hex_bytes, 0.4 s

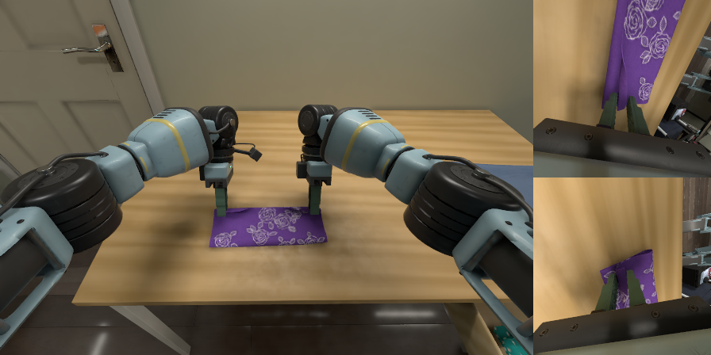R 116 476 361, 0 86 -50, 0 -50 -86, 17. L -108 476 355, 0 87 -50, 1 -50 -87, 17. Base. Head 0 46. Camera 1284, 0 72 70, 100 0 0

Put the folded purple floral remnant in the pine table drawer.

7FC7297839B68057FED0B8017277909A28067FFD06800800800800800
